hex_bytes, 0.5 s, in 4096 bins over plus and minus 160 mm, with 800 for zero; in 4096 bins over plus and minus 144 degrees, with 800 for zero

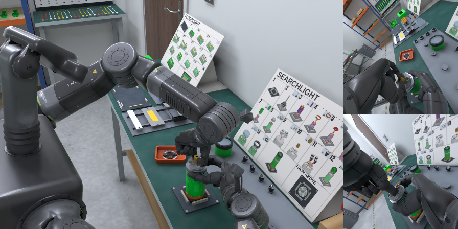R 71 620 709, -81 25 53, 55 0 83, 50, tips 16 15 124, 25 82 125, 7 80 125, -10 43 56, -22 41 51. L 63 597 714, -1 100 0, 50 0 -87, 4, tips 18 -32 107, 19 -58 107, 7 -44 66, -10 -40 59, -21 -40 53. Base. Camera 1533, 0 53 85, 100 0 0

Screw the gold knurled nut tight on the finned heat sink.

8047FD803800800800A0F8008008008008008008008008008008008008008008008187FD7F4804800B83FFF8008008008008008008007F37E88008008007FE7FD7F1800800800
